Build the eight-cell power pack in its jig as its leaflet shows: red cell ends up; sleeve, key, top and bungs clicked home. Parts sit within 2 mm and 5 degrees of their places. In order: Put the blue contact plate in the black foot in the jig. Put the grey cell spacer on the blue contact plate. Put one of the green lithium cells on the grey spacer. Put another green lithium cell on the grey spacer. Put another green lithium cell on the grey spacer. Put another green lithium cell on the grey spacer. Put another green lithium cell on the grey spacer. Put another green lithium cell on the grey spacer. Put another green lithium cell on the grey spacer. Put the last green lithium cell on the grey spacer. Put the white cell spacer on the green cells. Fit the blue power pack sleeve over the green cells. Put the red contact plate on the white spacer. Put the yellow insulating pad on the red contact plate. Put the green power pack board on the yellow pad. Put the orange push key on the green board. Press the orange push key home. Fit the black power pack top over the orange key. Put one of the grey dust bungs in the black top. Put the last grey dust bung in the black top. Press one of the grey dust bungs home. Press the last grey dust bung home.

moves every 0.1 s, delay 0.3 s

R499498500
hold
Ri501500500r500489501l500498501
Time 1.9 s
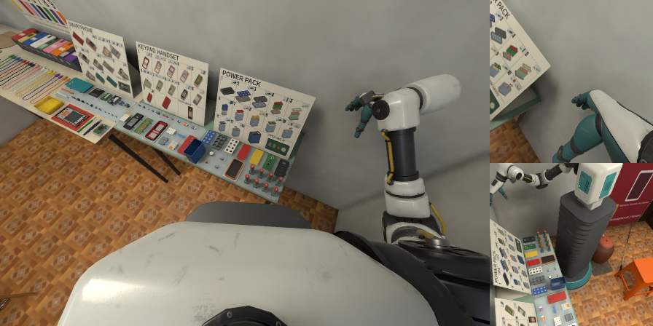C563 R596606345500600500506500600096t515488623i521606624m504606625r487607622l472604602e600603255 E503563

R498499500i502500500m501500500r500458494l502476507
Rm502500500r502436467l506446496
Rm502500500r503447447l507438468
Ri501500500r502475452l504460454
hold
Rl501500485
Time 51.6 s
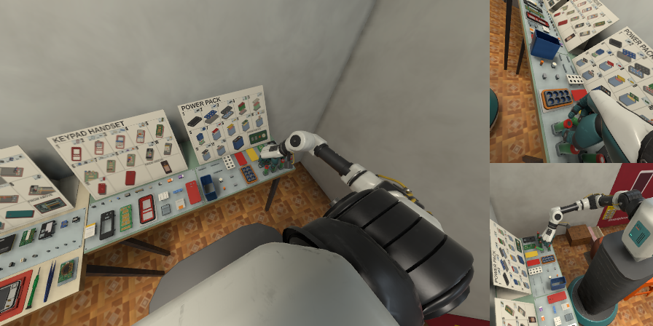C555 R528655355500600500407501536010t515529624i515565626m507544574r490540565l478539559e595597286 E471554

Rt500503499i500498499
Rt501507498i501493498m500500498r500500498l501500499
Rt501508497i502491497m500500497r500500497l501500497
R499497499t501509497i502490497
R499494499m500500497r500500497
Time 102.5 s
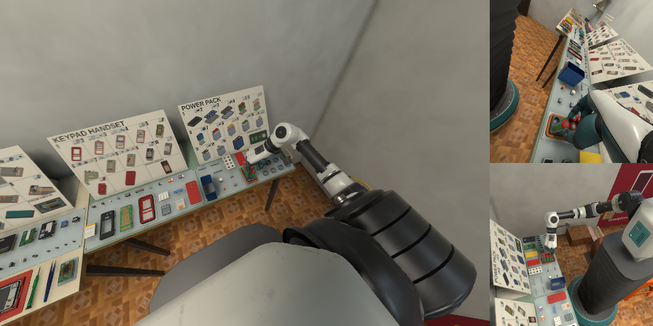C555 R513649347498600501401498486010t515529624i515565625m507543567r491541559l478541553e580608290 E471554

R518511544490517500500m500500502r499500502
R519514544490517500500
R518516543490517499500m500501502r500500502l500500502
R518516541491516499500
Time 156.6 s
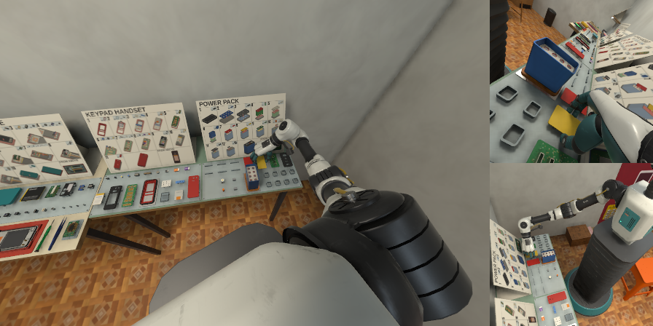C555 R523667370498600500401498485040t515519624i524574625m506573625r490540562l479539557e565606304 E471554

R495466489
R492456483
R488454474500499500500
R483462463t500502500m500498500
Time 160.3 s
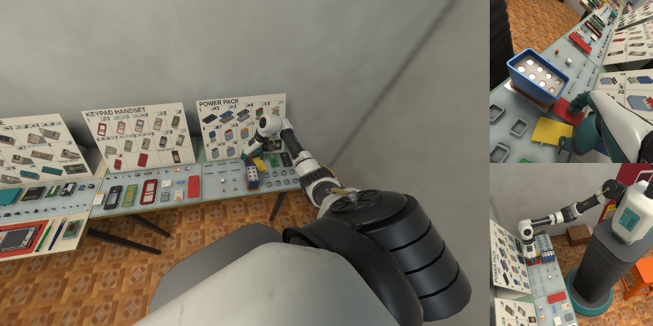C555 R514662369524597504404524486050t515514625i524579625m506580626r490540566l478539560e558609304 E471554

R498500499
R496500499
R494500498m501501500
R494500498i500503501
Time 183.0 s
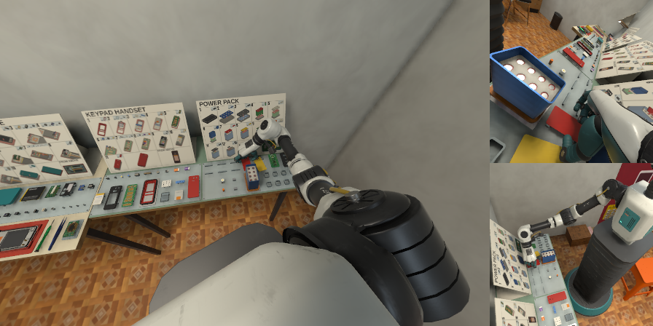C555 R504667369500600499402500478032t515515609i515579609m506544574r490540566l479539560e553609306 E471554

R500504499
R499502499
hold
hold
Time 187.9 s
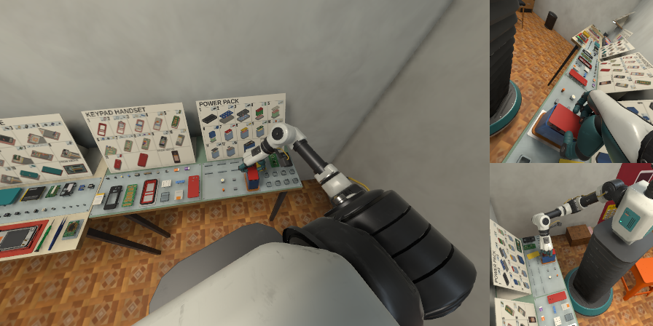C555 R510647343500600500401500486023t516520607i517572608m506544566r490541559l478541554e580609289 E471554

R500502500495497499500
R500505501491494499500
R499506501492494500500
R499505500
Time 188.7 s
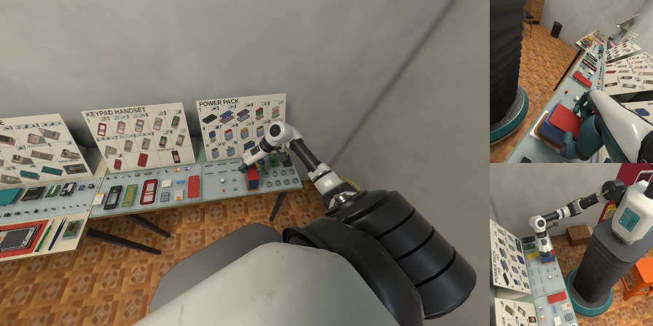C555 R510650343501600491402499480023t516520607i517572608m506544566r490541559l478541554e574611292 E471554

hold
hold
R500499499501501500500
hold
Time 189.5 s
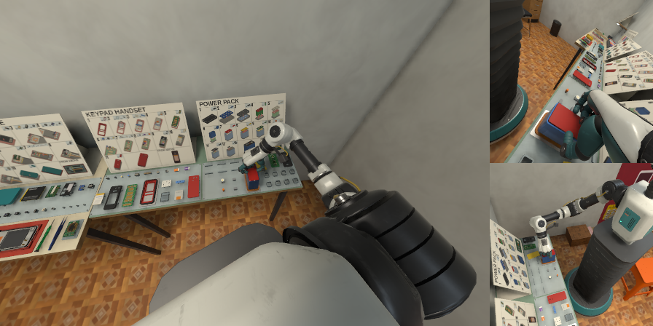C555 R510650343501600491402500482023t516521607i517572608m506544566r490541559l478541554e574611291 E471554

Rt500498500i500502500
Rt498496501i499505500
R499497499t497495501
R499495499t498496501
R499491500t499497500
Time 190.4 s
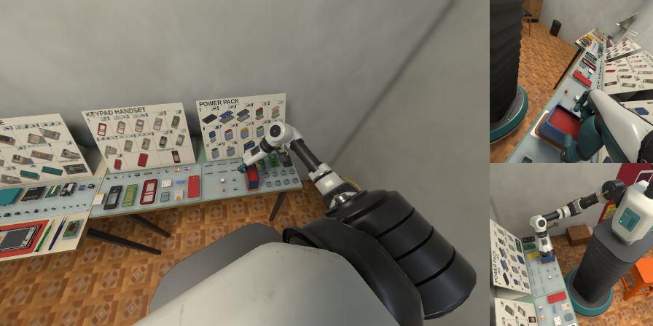C555 R510649343501600491402500481030t514515608i516577608m506544566r490541559l478541554e575610292 E471554

Rl500500502
Rm500500502r500500502
R501498504500499500500l500500501
R505498513500497500500l500500501
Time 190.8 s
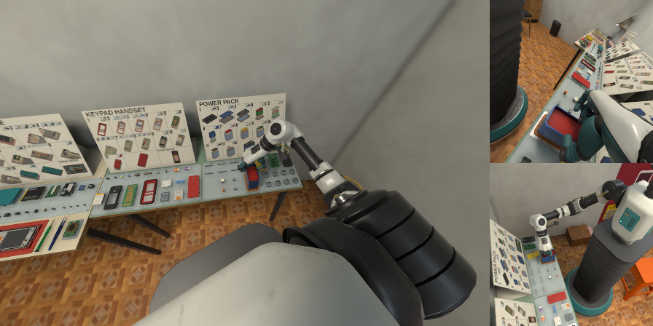C555 R510647343501600491402500481030t516516607i516578608m506544572r490540564l479539557e575610292 E471554

R510499525501494500500
R516499536502492500500
R517507540503492501500
R516520537503492501500
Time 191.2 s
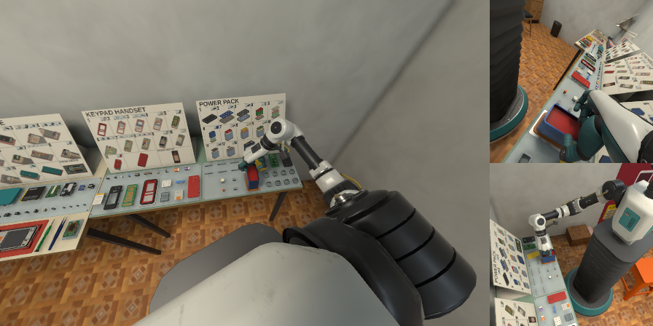C555 R511647345501600491402500480030t515516607i516578608m506544574r490540566l479539559e575609294 E471554

R513533530503493500500
R511538525502495500500
R508534518502496500500
R505527511
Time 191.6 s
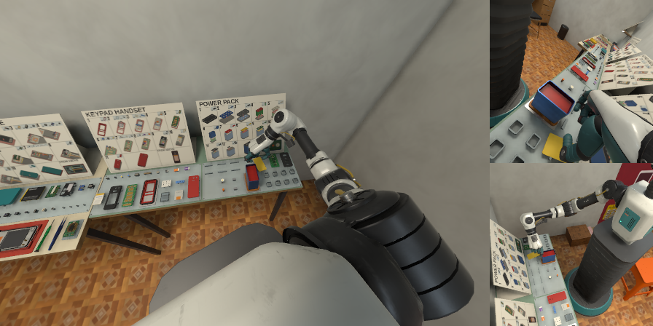C555 R517650359501600494405499470030t515516607i516578608m506544574r490540566l478539559e568606302 E471554

R502516504502498499500
R501507501
R500500499
hold
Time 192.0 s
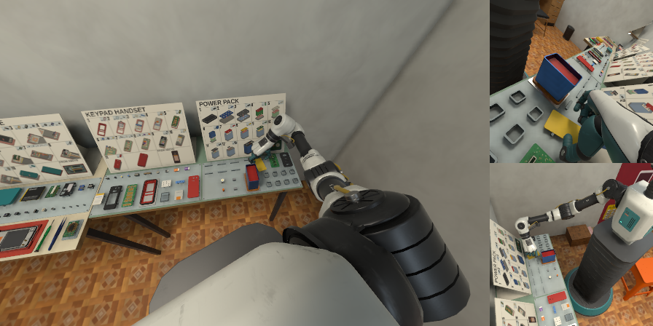C555 R521664367501600496407499464030t515516607i516578608m506544574r490540566l478539559e561605308 E471554

hold
hold
hold
hold
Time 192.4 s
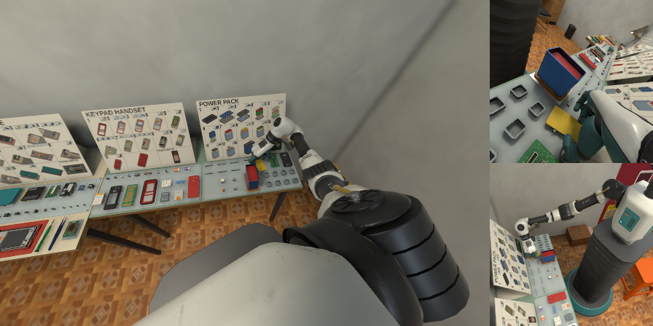C555 R521666368501600497407500463030t515516607i516578608m506544574r490540566l478539559e560605308 E471554

hold
R500503498
R500508498
R499511498
R499509499
R499506499
R500503499
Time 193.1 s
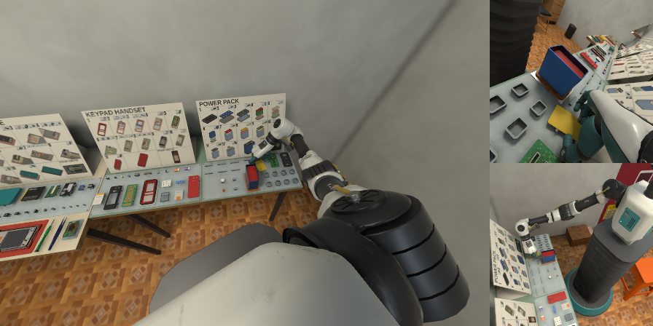C555 R521669367501600497407500463030t515516607i516578608m506544574r490540566l478539559e559605308 E471554

hold
hold
hold
Rt501503499i501496500
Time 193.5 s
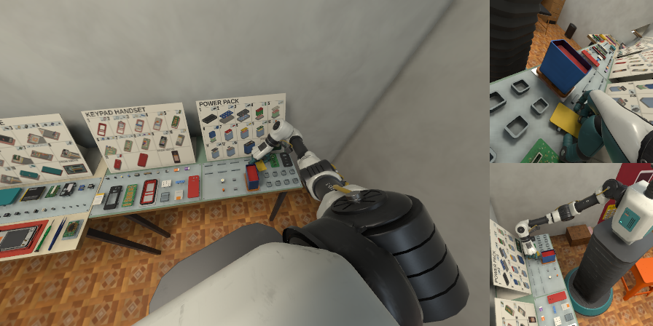C555 R521671368501600497407500463030t515516607i516578608m506544574r490540566l478539559e558605309 E471554

hold
Rt501504499i500495500
Rt501505500i500495500
Ri500499500
Rt500501500i500498499
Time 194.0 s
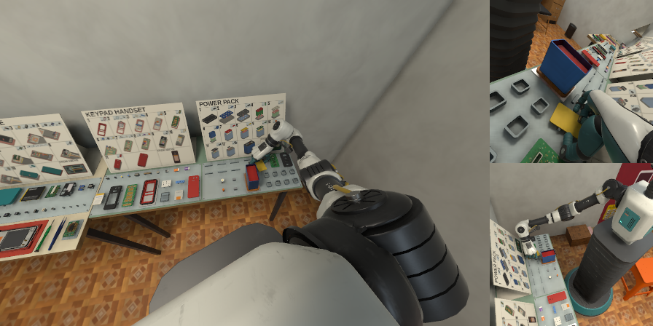C555 R521671368501600497407500463026t516518607i517575608m506544574r490540566l478539559e558605309 E471554

Rt500501499i501497498m500500497r500500497l501501498
R499497499
R499493499t500502499m500500497r500500497l501500497
R499488498t500503499i500496500m500500497r500500497l500500498
R500484498m500500497l500500498
R500477498m500500497r500500497l500500498
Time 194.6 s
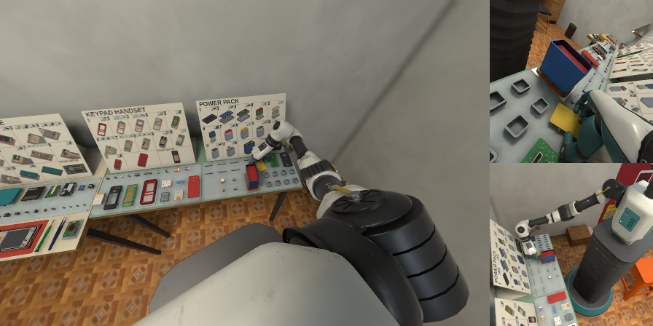C555 R521671368501600497407500463024t517520607i517573607m506544572r490540564l479540558e558605309 E471554

R500469499
R499459499m500500498r500501498l500501498
R499454498
R495459488499502500500
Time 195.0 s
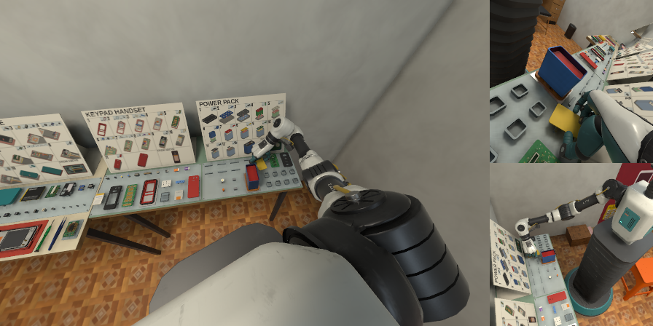C555 R521666367502600497407500463023t517520606i516573608m506544568r490540561l479540555e560605308 E471554

R490469477499505500500
R485483465499508500500
R482492458500510500500
R481498455500510501500
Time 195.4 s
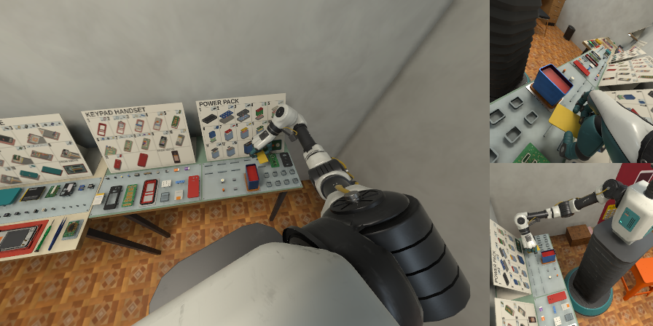C555 R520650366502600497407500464023t517520606i516573608m506544567r490541559l478541553e565603307 E471554

R481499458500509501500
R485500468499507501500
R490502478499505500500
R495502489
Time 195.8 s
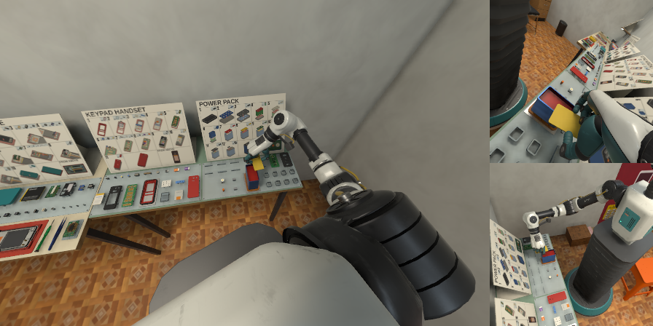C555 R514646352501600497403501476023t517520606i516573608m506544567r490541559l478541553e574607297 E471554

R498501496500501500500
hold
hold
hold
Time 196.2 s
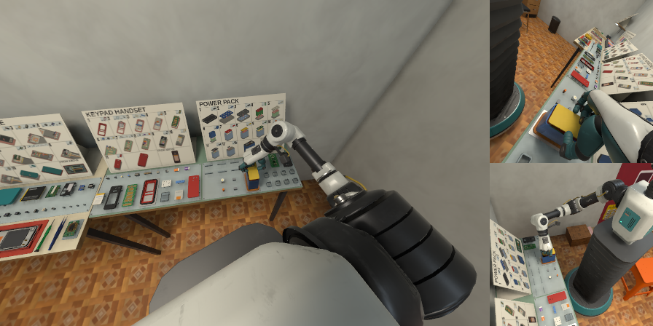C555 R510647343501600496401500483023t517520606i516573608m506544567r490541559l478541553e578609291 E471554

R499498499
R499499499499500500500
R499501500495500500500
R499504501490500500500
R498504501490500500500
R498504501493500500500
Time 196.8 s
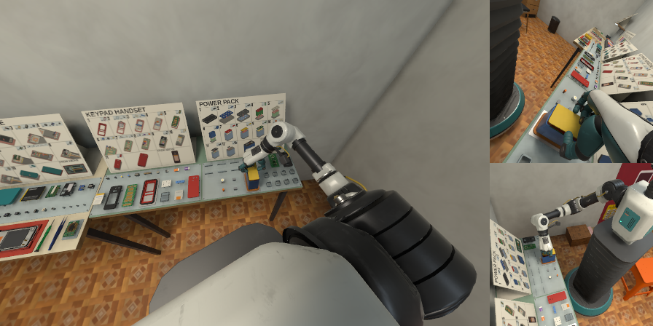C555 R510647343501600496401500483023t517520606i516573608m506544567r490541559l478541553e578609291 E471554

R499502500
R500501499
hold
hold
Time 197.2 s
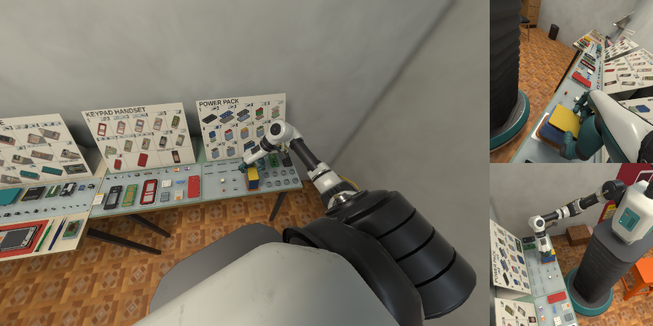C555 R510649343500599485401498483023t517520606i516573608m506544567r490541559l478541553e573610293 E471554

hold
Rt499502500i500497499r500501500
R499499499500499500500t500501500i500499500r500501500
Rt500499500i500501500r500499500
R499499500500500500500t499497500i500504500r500499500
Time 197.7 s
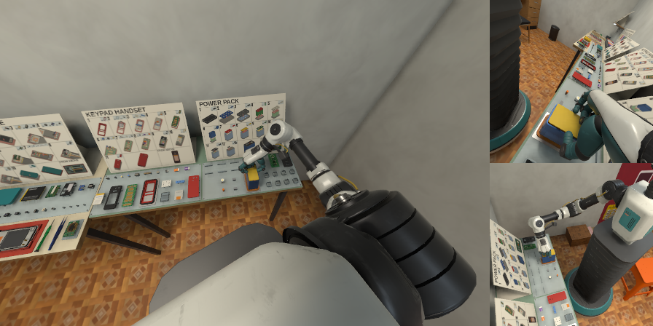C555 R510650343500599484401498483023t517520606i516573608m506544567r490541559l478541553e573611293 E471554

R499497500t498495501i499505500
R499495499t500496500m500500503r500500502l500500502
R499491499t501498500m500500505r500500504l500500503
R501489500i500501499m500500506
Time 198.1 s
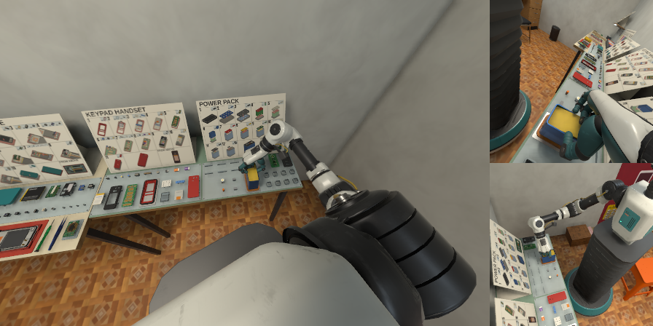C555 R510650343501599484402498482025t516519607i516574608m506544567r490541559l478541553e572611293 E471554

R507491506501500500500r500500504
R515496514502500500500m500500503r500500502l500500502
R524500524503500500500r500500502
R530502531504501500500r500500502
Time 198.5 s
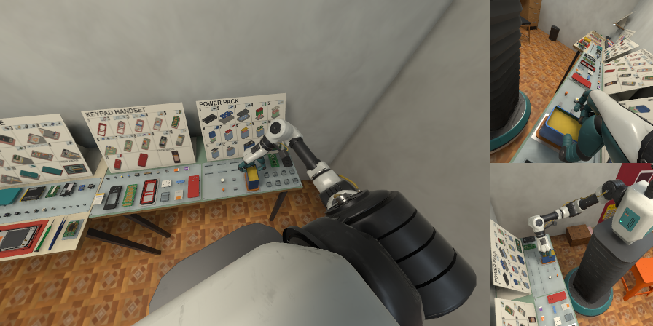C555 R510648343500599484402498483030t516516607i516578608m506544571r490541562l478541556e573610293 E471554

R534507534504501500500
R534515533504500499500l501498502
R532522531504500499500
R530526530505500500500l500499501
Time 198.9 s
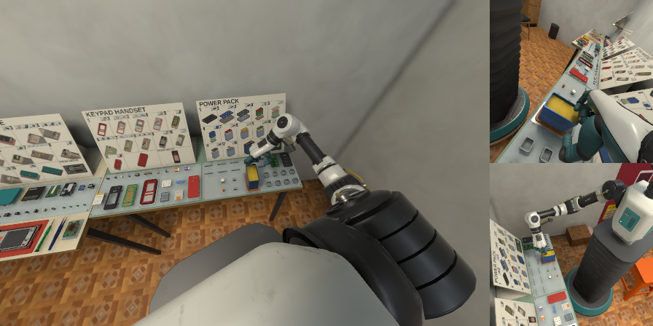C555 R518648351500599487401498483030t516516607i516578607m506544574r490540565l478541558e576606297 E471554

R529528528505500500500
R527526526504500500500
R519521518503500499500l501500500
R511516511
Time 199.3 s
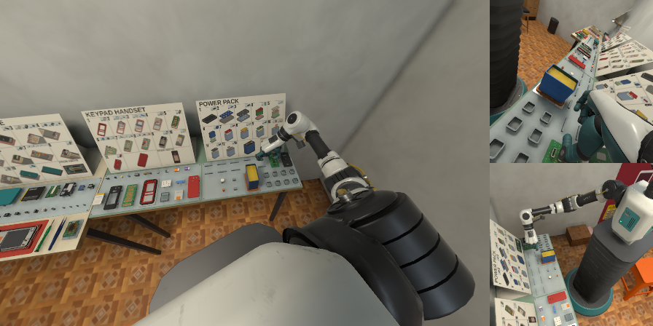C555 R531656364500600492401499483030t516516607i516578607m506544574r490540566l479539560e575603302 E471554

R504509504
hold
hold
hold
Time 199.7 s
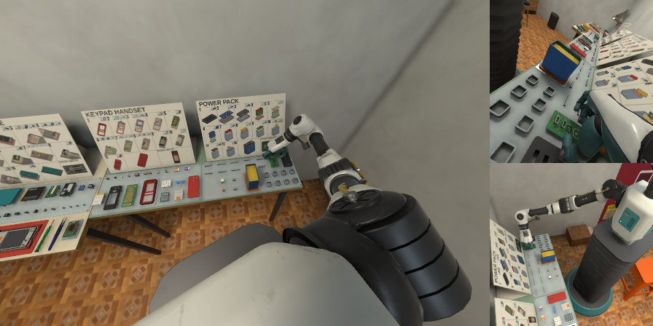C555 R539665372500600495401499483030t516516607i516578607m506544574r490540566l479539559e570600307 E471554

R492501500501500500500
R485504501
R485507501
R491508500
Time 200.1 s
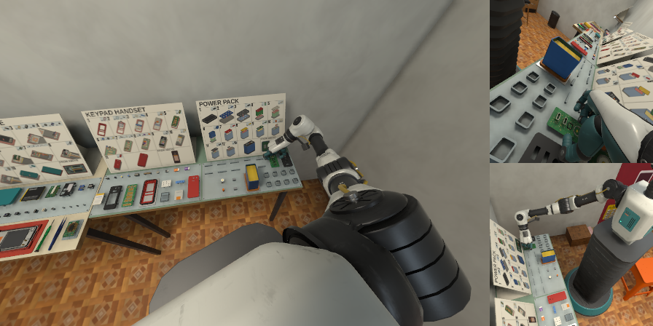C555 R540666373501600496401500483030t516516607i516578607m506544574r490540566l479539559e570600308 E471554

R497507499
R499504498
R499501498
hold
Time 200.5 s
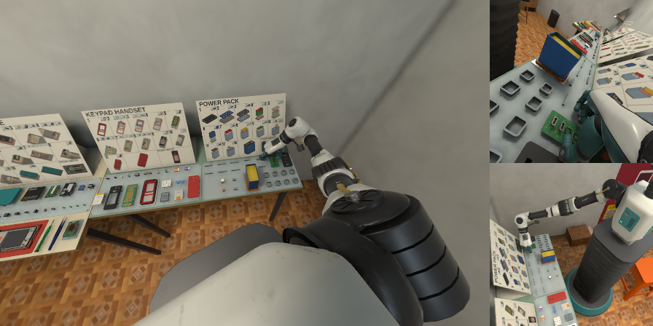C555 R535669373500600497401500483030t516516607i516578607m506544574r490540566l479539559e567601309 E471554

R496499498t499500500
R494499498
R493499498
R493499498
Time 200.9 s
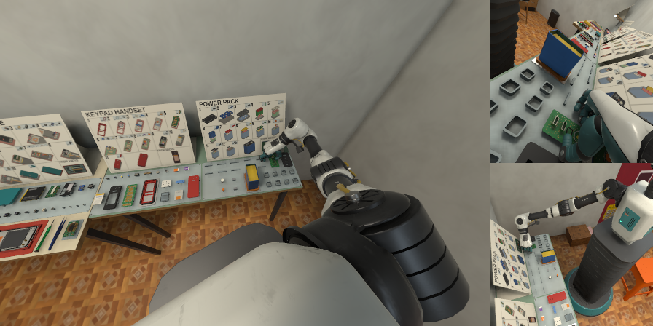C555 R535670373500600497401500483030t516516607i516578607m506544574r490540566l479539559e566601309 E471554

R494499498t500501500
R496498498
R498496498
R501494499
